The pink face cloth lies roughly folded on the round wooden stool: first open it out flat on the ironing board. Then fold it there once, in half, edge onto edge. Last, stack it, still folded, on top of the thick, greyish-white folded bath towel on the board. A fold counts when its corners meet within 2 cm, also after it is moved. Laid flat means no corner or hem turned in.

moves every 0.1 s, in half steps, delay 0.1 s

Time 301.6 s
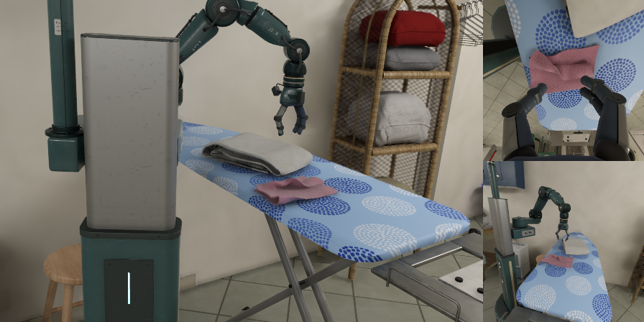C517 R538576596500600500581500559047t500469622i510530623m490530623e485496591

hold
hold
R500502497500510500500t500493500i500507500m500508500
R505508496500520500500
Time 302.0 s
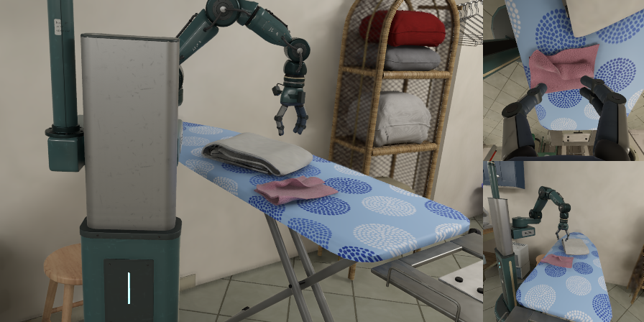C517 R538576595500600500583500556049t500468622i510531623m490531623e486496591

R511514494500534500500t500494500m500506500
R515518493500546500500i500503500
R520522493500558500500e517524499
R521526491500568500500
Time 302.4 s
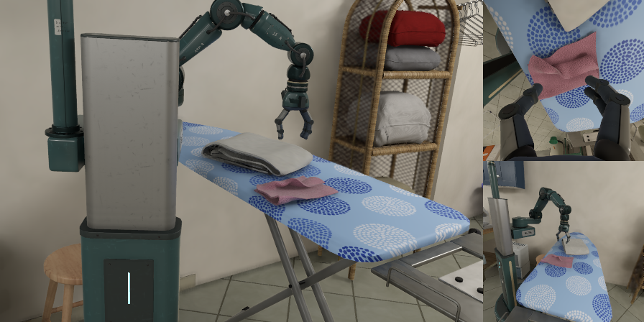C517 R542580594500600500597500525060t500462622i510537623m490537623e489499591

R521528491502574499500
R523528490502576499500
R524530489500574500500
R523530490499574498500
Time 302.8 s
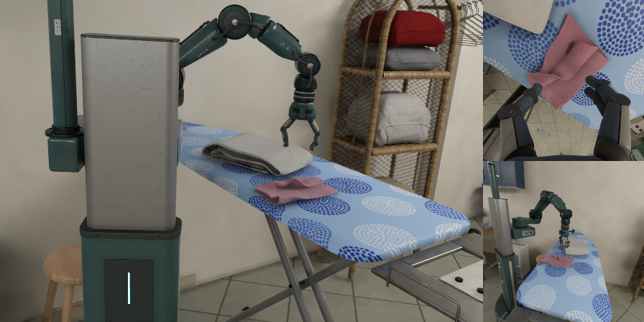C517 R546586593500600500597501476060t500462622i510537623m490537623e494503590

R523528490499576498500
R523530490500574500500
R525540490502572499500
R525550490500568497500
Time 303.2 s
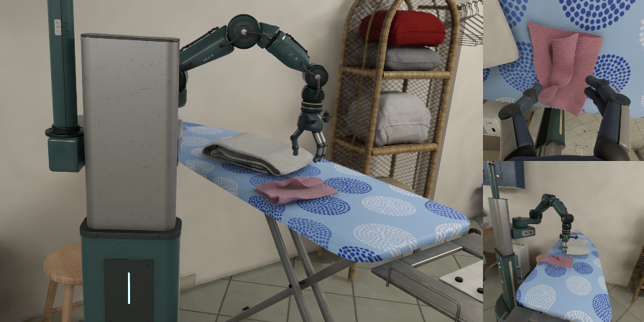C517 R553595590500600500564500423060t500462622i510537623m490537623e502511588

R520552490499558498500
R517548492500546500500
R511542494500532500500
R505534496500518497500
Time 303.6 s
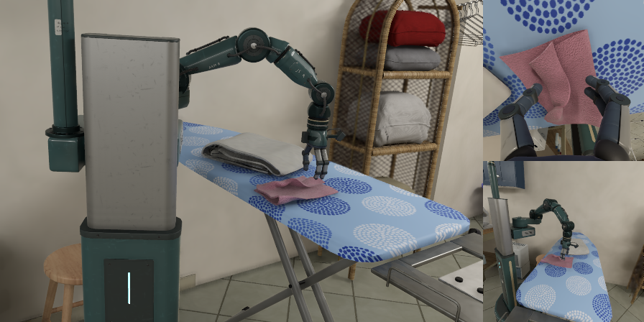C517 R557605589499600500534500406060t500462622i510537623m490537623e507517588

R500530497500508497500
R499528498500504500500
R499528498
R499524498
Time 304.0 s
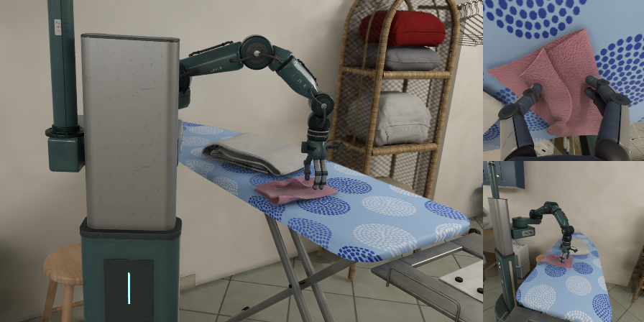C517 R557613588500600500528500404060t500462622i510537623m490537623e510523587

R497514500
hold
hold
Rm500501500
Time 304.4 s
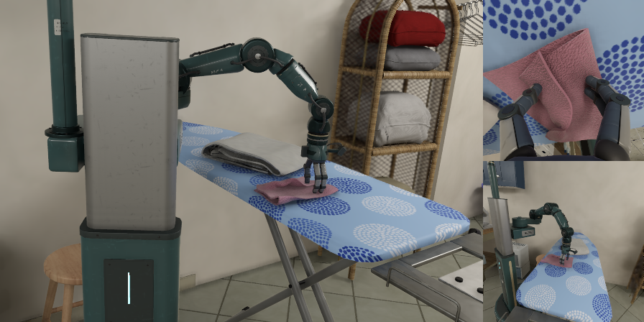C517 R557614588500600500528500404061t500462622i510537623m490537623e510524587

R498504501t500493500i500507500m500508500
R497504502t500482499i500515500m500518499
R496504505t500470497i500522500m500529498
R496504508t500471496i500519500m500529496
R495504509t500482497
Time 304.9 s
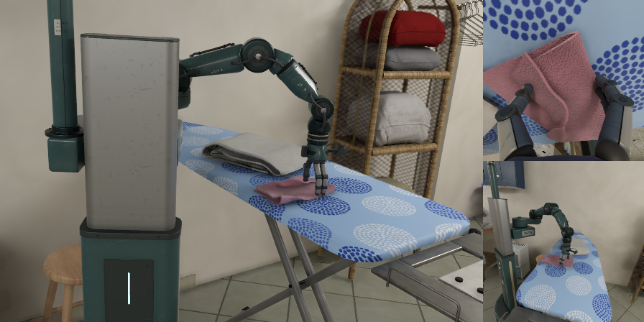C517 R557614589500600501528500404100t500443622i510555624m490559623e510524587

R495504509t500495498m500501500
R495502509t500502501i500501500m500494503
R495500509t500503502m500493503
R495500509t500504502
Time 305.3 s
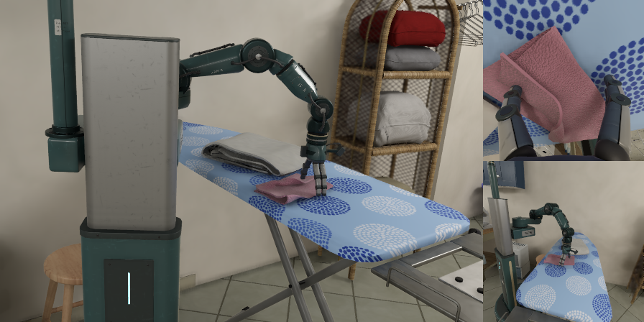C517 R557614590500600501528501404106t500434620i510562623m490566622e510524588

R493502508t500504502
R493502508
R493502508t500502501
R493502508
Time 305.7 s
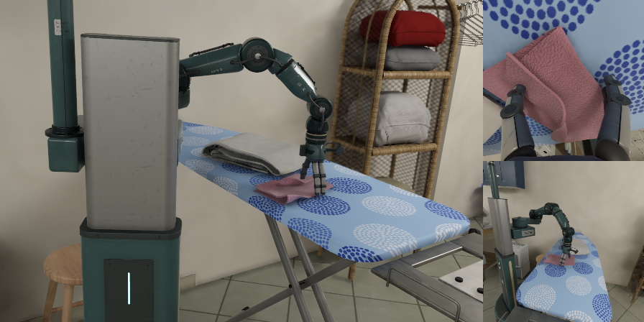C517 R556614592500600501528501404106t500438623i510563623m490563623e510523589

R493504508
R495504509
R495504509
R495504509t500499500
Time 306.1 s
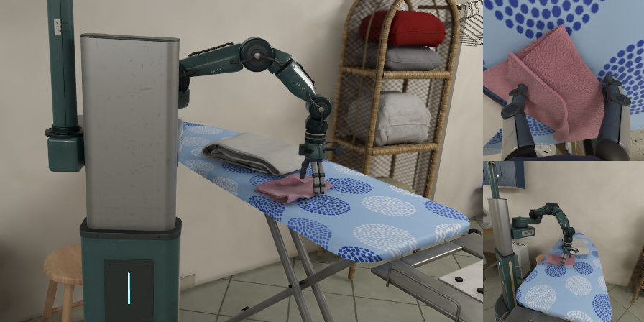C517 R556614593500600501528501404106t500440623i510563623m490563623e509523590

R493504510
R495504509t500498500
R495504506
hold
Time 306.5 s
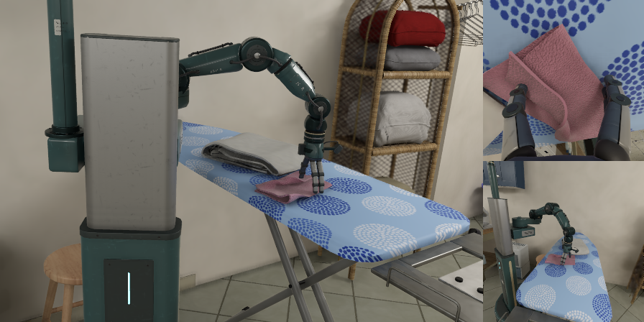C517 R556614594500600501528501404106t500439624i510563623m490563623e509523590

Rt500498499
Rt500498499
R497498502t500497499
R497486502t500497499
R497470502
R496452501499498498500
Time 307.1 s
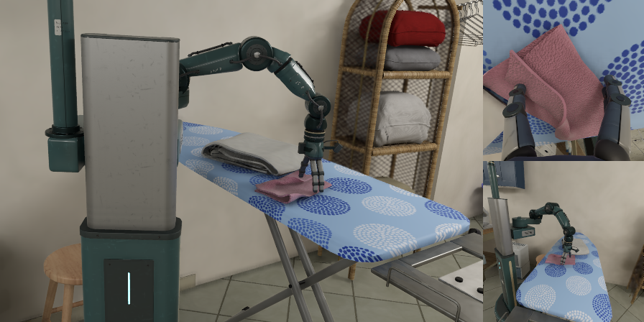C517 R556612595500600501528501404106t500437623i510563623m490563623e508521591

R494440499502492496500
R490432497504480492500
R486426498507468490500
R483418498511456484500
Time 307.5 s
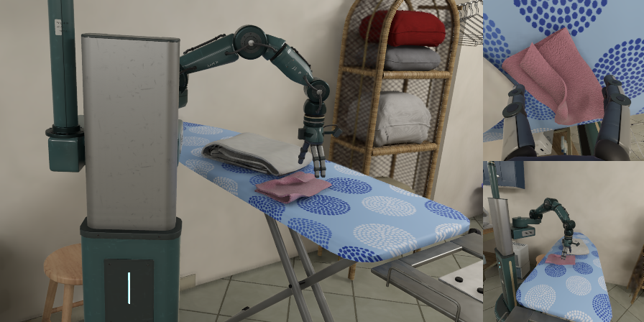C517 R554598595504600503539501408106t500436622i510563623m490563623e501511590

R483416498512450483500
R483424498511454484500
R486438498509462485500e457472490
R490456500507472490500
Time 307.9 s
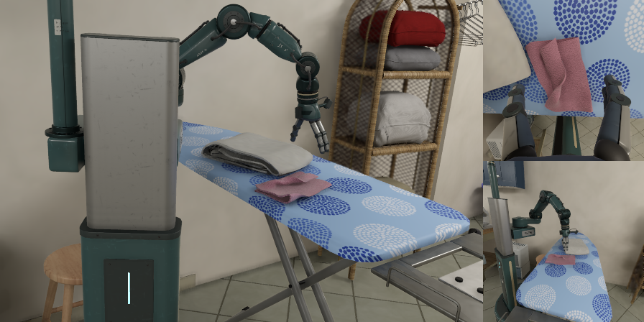C517 R551581595514598514568501426106t500436622i510563623m490563623e490501587

R493472500504484495500
R496488498502492499500
hold
hold
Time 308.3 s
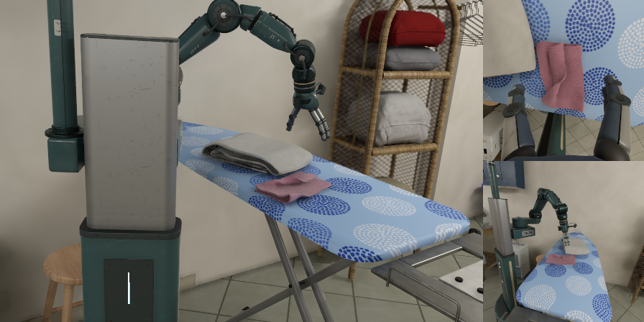C517 R550576595516597518575500434106t500436622i510563623m490563623e488499587

hold
R500504497497492500500
R501510494496480498500
R501516489493468498500
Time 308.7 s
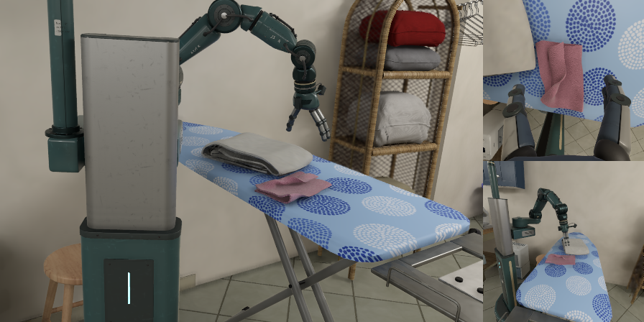C517 R550577595515597518579499438106t500436622i510563623m490563623e489500587

R501522484489456499500
R502526483488446497500
R504530482486438495500
R503532480485436497500
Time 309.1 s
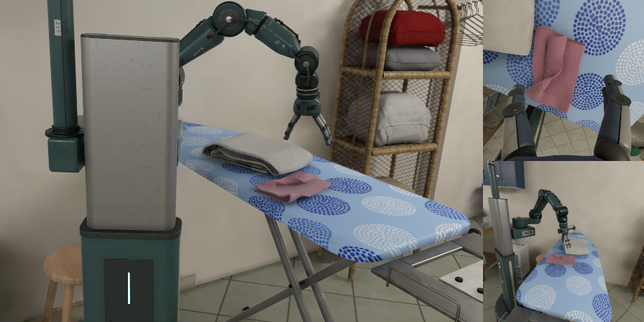C517 R551581592512598515593494464106t500436622i510563623m490563623e492502586

R503532480486436498500
R503530480487436500500
R503530480489436499500
R501532482490436500500
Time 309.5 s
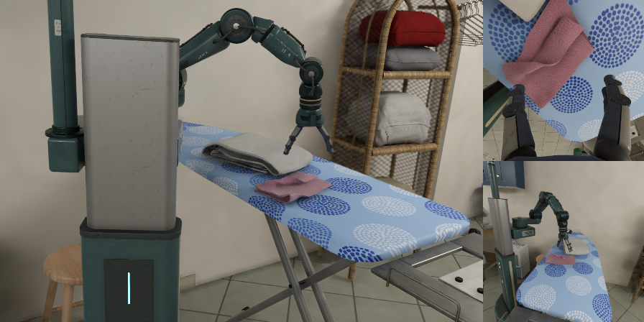C517 R552589588507599509599492514106t500436622i510563623m490563623e497506585

R501530482490438503500
R502528483491440502500
R502528483492446503500
R500528487494458502500
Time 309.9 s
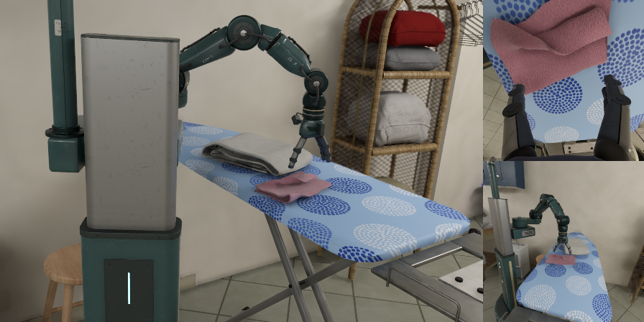C517 R553596583502600504578496562106t500436622i510563623m490563623e503511584

R498530491496470501500
R498530494497482500500
R499528496498490501500
R499528498
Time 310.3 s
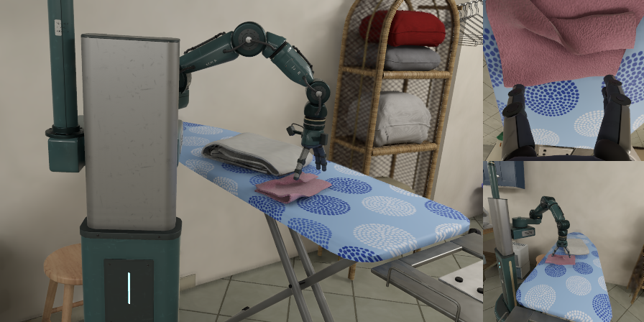C517 R553603582500600501564499577106t500436622i510563623m490563623e505515584

R500528500
R497530500
R497530500
R497528500
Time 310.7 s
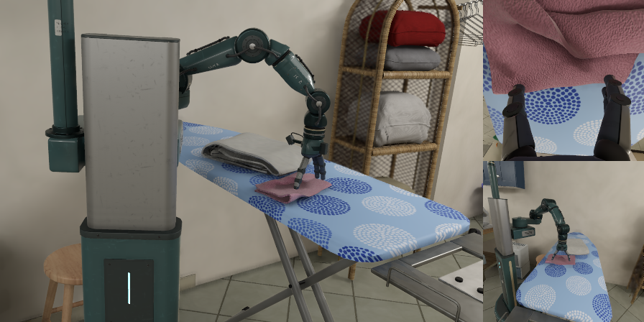C517 R553610582500600501563500578106t500436622i510563623m490563623e508519583

R497524500
R497514500t500501500
hold
hold
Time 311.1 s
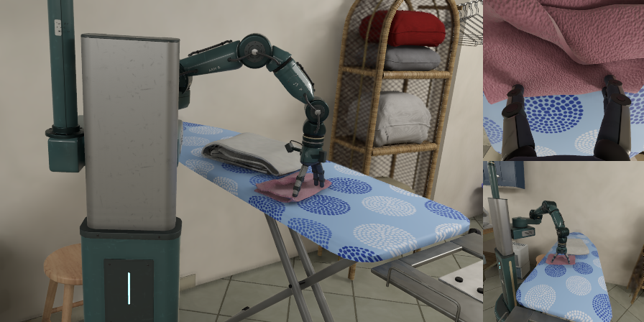C517 R553614581500600500563500578106t500435622i510563623m490563623e509521583

Rt500502501
R500502497500502500500t500503501
R506502485500508500500
R514500472500514500500e503512485
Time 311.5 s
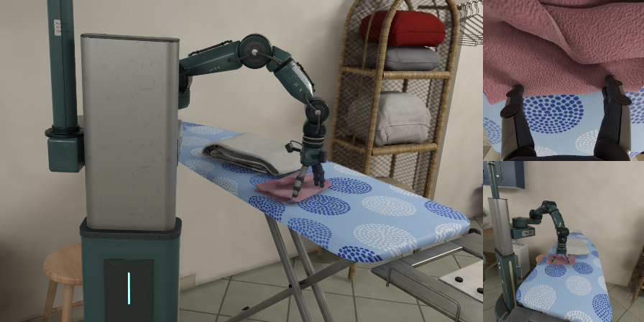C517 R553614581500600501564500577106t500435622i510564623m490563623e509521583

R519500465500516500500t500502501
R519502463500518497500i500498501
R519502460500520497500
R521502459500520500500i500497501
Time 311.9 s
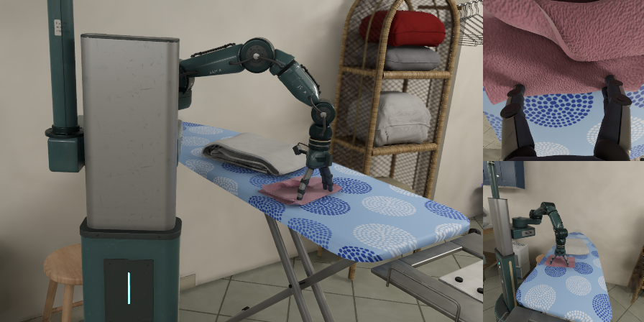C517 R558614573501600501575499566106t500437622i510564623m490563623e511523578

R521502459500518500500
R518496464500516500500
R512478473500514500500
R508458484
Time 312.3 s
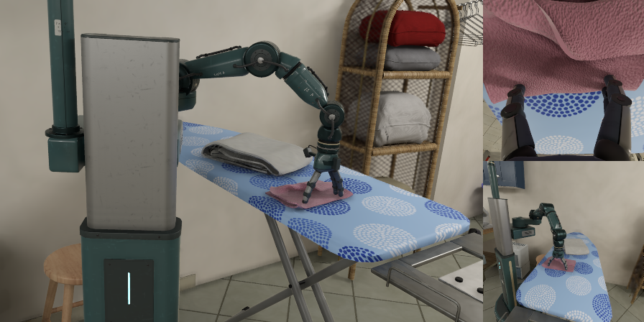C517 R561613566500600501582500558106t500437622i510562623m490563623e514525574

R501444494t500499500
R492438506i500501500
R481436527
R469434544498500501500
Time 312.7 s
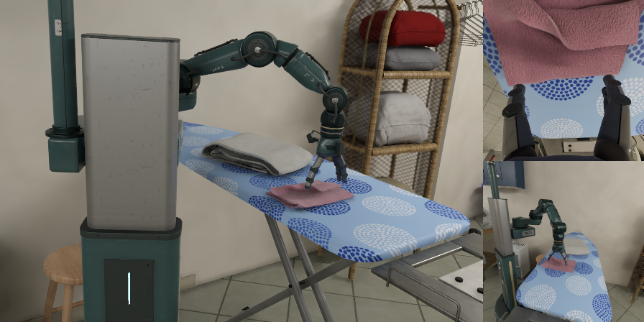C517 R561599567500600501583499556106t500436622i510562623m490563623e510516575

R458428557498498501500
R456426564
R458432560500498500500
R464442548
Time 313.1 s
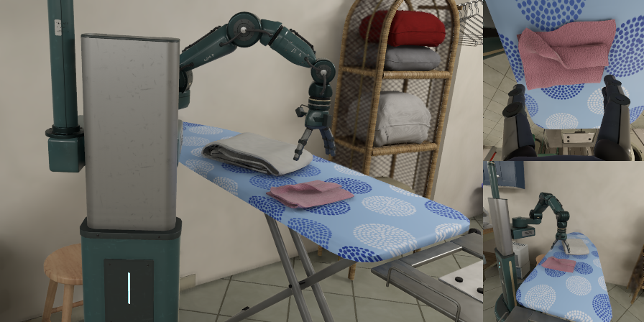C517 R553585579500600500582500557106t500436622i510563623m490563623e501507582

R473458534
R484474522
R493488510
hold
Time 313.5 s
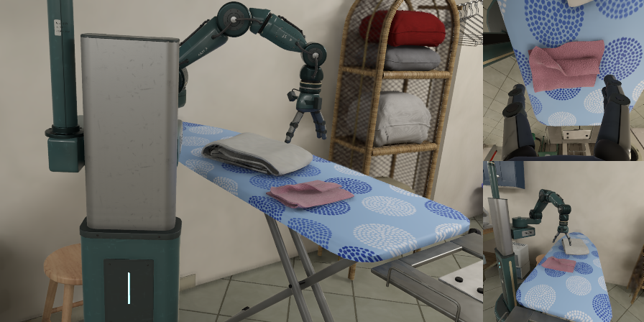C517 R548577586500600500582500558106t500436622i510563623m490563623e494502586

hold
R507510492t500502500i500498500m500498500
R516522488500498500500t500510500i500490500m500489500
R525530486t500512500i500489500m500488500
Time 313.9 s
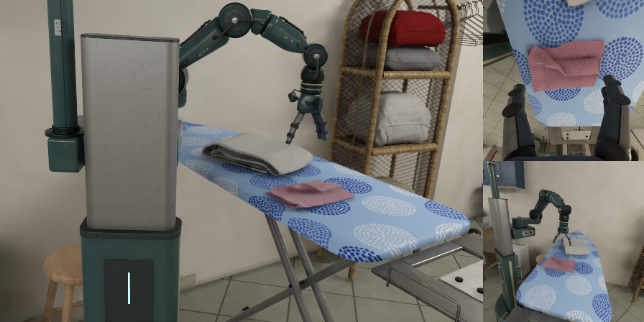C517 R550580585500600500581500558105t500440623i510559624m490559624e496503586

R529536485502500499500t500510499i500490499m500489499
R529538482t500508499i500490499m500489499
R529536482t500506500i500490500m500488500
R528536484t500506500i500490500m500494500
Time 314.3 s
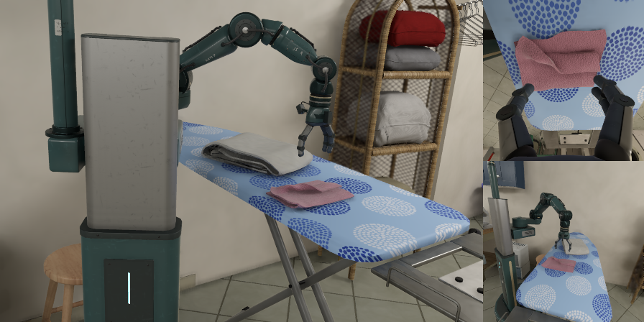C517 R556587582500600501581500558080t500451622i510547623m490546623e502508584

R528536484t500506500i500495500m500494500
R528536484502498499500t500507500i500496500
R526538485t500500501i500497500m500495500
R522538486t500511500i500487499m500487499
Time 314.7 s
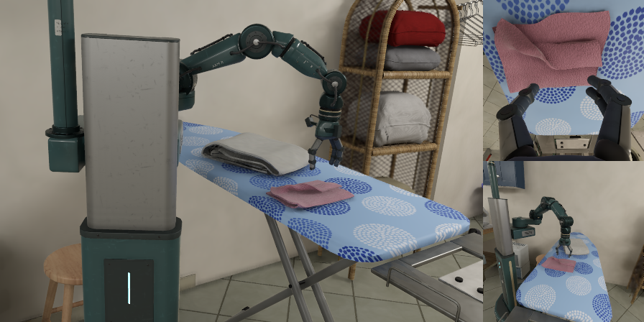C517 R563597578500600501581499559066t500458623i510539623m490538623e511516581

R517540489t500502500i500499500m500500501
R510540493t500503499i500498500m500499500
R505540496t500498499i500505500m500506500
R500536497
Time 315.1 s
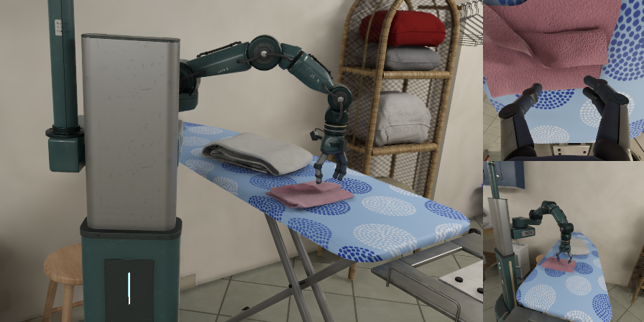C517 R566605576500600501581499559058t500462623i510535623m490535623e514521579

R499532498m500503500
R497518500
hold
hold
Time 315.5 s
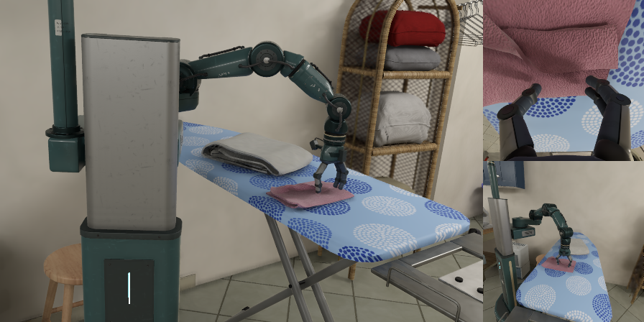C517 R567610576500600501581499559062t500461622i510537623m490538623e516525579

hold
hold
hold
R498498501
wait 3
R490498510
R481496522e485498517
R478496527
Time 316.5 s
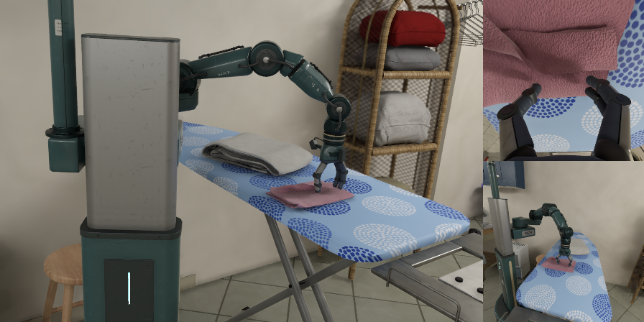C517 R565610578500600501581499559062t500461622i510538623m490538623e514524581

R476496531
R476494531
R476494528
R476492528
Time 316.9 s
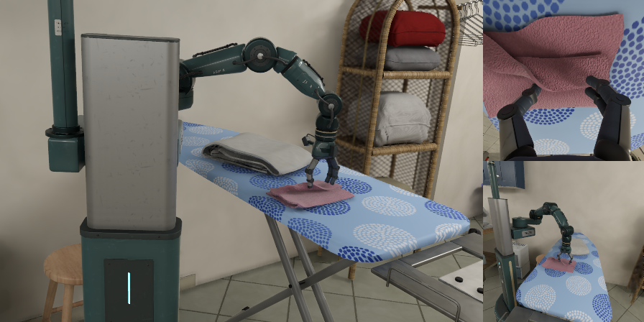C517 R561609585500600501581499559062t500461622i510538623m490538623e511522585

R478492530
R476496528
R476502528
R480506526
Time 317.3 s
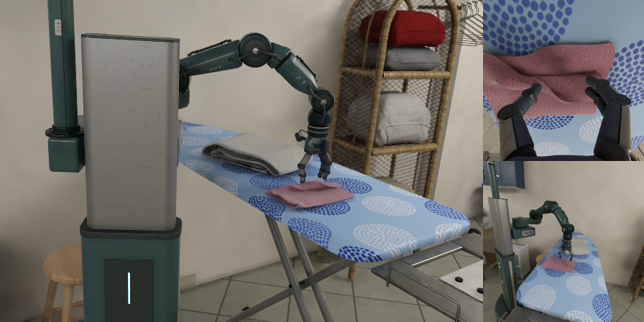C517 R556608591500600501581499559062t500461622i510538623m490538623e507520589

R480508523
R483512521
R485514517
R487510515
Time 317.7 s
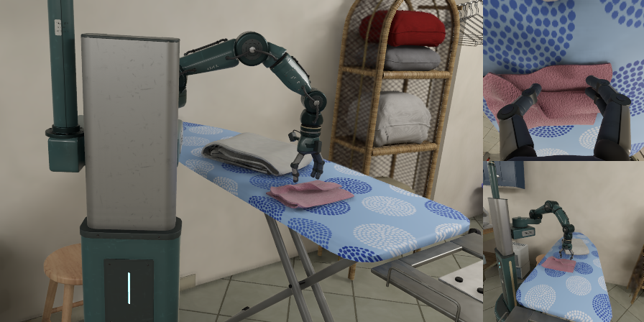C517 R552611596500600501581499559062t500461622i510538623m490538623e505520592

R485502514
R490480510
R495456504
R494442495
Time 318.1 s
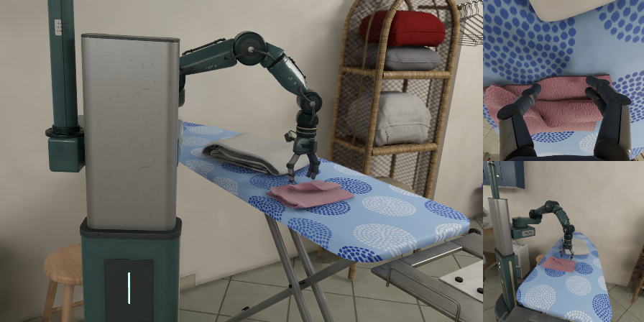C517 R550609599500600501581499559062t500461622i510538623m490538623e503517593

R490434487
R485422474
R479414460498500501500
R477416457
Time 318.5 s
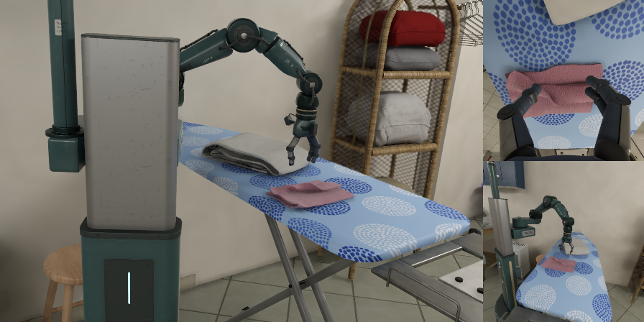C517 R548596596501600501581499559062t500461622i510538623m490538623e498510592

R479424463
R485442471
R490462480
R494480489
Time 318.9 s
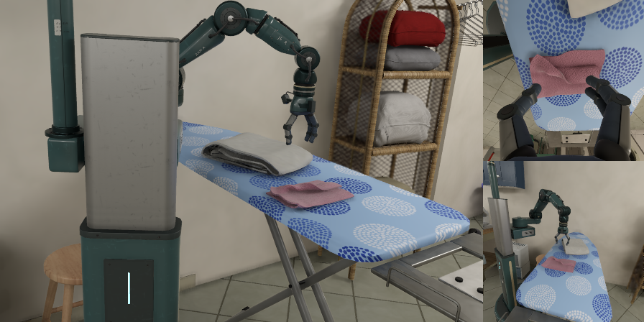C517 R544579588500600501581499559062t500461622i510538623m490538623e490500588

R498494497
hold
hold
R504502499501510502500t500496500i500504500m500504500
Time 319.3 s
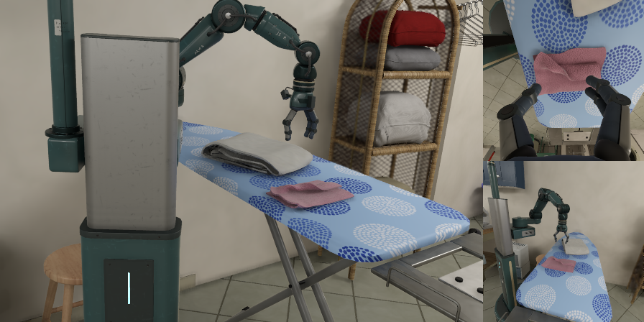C517 R544577587500600500581500559062t500461622i510538623m490538623e490499587

R509506498502520503500t500488500i500513500m500512500
R514512499505532506500t500485500i500516500m500516500
R518516501507544510500t500488500m500512500
R526518500509554511500
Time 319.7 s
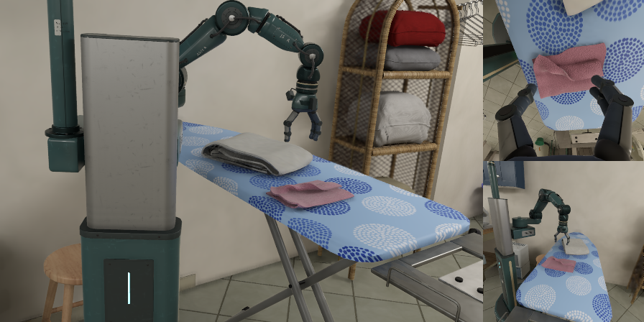C517 R546579588497600503591502542087t500449622i510550623m490551623e496503586

R527522499507560512500
R527522499507562515500
R528522501507562515500
R528522501505562516500
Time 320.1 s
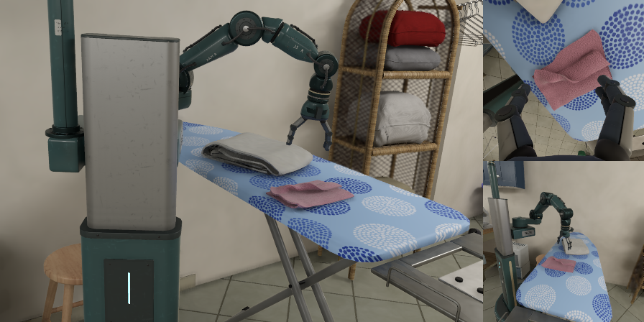C517 R553584588489599512599511498095t500445622i510554623m490554623e506509583

R527522499506562518500
R527522499505560519500
R527520502501560522500e541548484
R526520500501558522500e538544481
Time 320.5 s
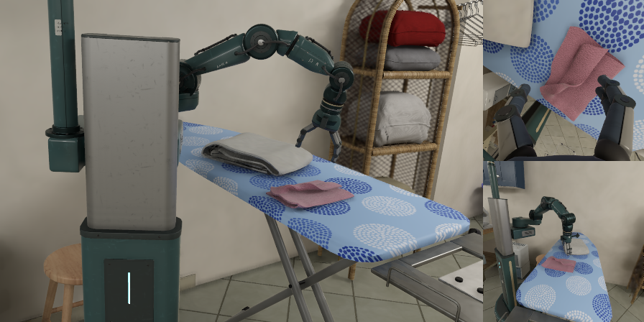C517 R559589588482596522585526455095t500444622i510554623m490554623e515518578

R523522500500552520500e535540480
R520526500501542517500e531536481
R513528500503530513500
R507530500503518508500
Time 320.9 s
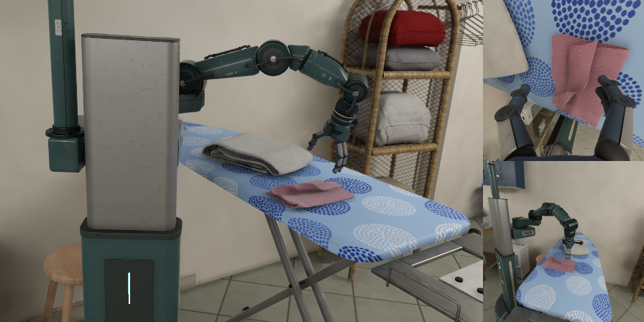C517 R564594589478593529562536430095t500444622i510554623m490554623e521525575

R502532499502508503500
R499534498502502503500
R498534501504500502500
R499532498
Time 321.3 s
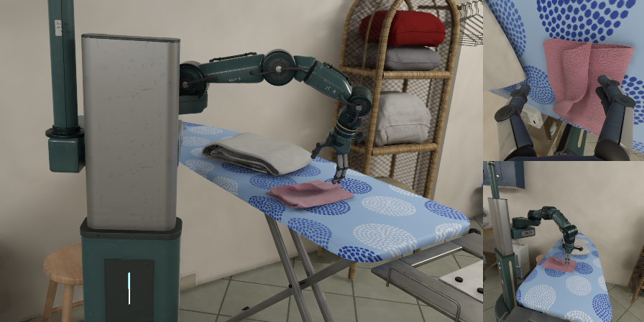C517 R565602588476591533553541426095t500444622i510554623m490554623e525532573

R497526500503500500500
R497514500
R497504500
R497500500500500500500
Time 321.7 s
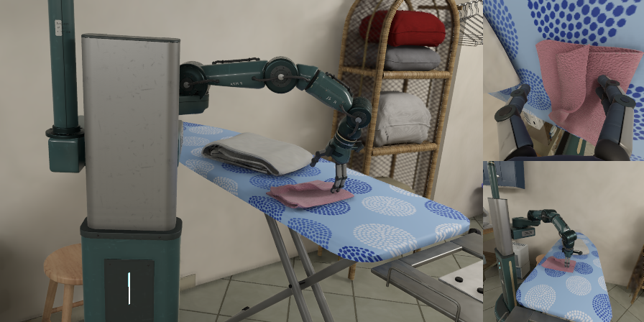C517 R565607588475590535553543427095t500444622i510554623m490554623e526534572

hold
R497498500
R490498497505500504500
R482496496510500507500
R478496494513500510500
